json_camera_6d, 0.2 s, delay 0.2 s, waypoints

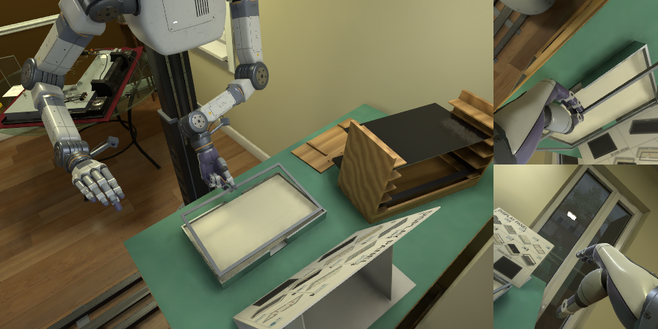R -302 86 721, 59 81 -7, 35 -34 -87, 96, tips 15 -12 123, 21 106 124, 4 106 125, -13 107 122, -28 104 102. L -44 66 937, 59 68 -44, 8 -59 -80, 0, tips 15 -39 124, 23 -52 125, 6 -52 125, -10 -43 56, -22 -42 51. Base. Camera 763, -5 -74 -68
{"right": {"position": [-0.302, 0.086, 0.721], "rotation": [0.730, -0.486, 0.480, 0.351, -0.336, -0.874], "gripper": 0.096, "thumb": [0.015, -0.012, 0.123], "index": [0.021, 0.106, 0.124], "middle": [0.004, 0.106, 0.125], "ring": [-0.013, 0.107, 0.122], "little": [-0.028, 0.104, 0.102]}, "left": {"position": [-0.044, 0.066, 0.937], "rotation": [0.803, -0.439, 0.403, 0.082, -0.588, -0.805], "gripper": 0.000, "thumb": [0.015, -0.039, 0.124], "index": [0.023, -0.052, 0.125], "middle": [0.006, -0.052, 0.125], "ring": [-0.010, -0.043, 0.056], "little": [-0.022, -0.042, 0.051]}, "base": [0.000, 0.000, 0.000]}

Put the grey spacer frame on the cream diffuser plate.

{"right": {"position": [-0.302, 0.086, 0.721], "rotation": [0.726, -0.486, 0.487, 0.358, -0.337, -0.871], "gripper": 0.096, "thumb": [0.015, -0.012, 0.123], "index": [0.021, 0.106, 0.124], "middle": [0.004, 0.106, 0.125], "ring": [-0.013, 0.107, 0.122], "little": [-0.028, 0.104, 0.102]}, "left": {"position": [-0.041, 0.076, 0.944], "rotation": [0.804, -0.436, 0.403, 0.082, -0.591, -0.803], "gripper": 0.000, "thumb": [0.021, -0.079, 0.099], "index": [0.018, -0.029, 0.112], "middle": [0.004, -0.032, 0.112], "ring": [-0.010, -0.043, 0.056], "little": [-0.021, -0.040, 0.053]}, "base": [0.000, -0.001, 0.000]}
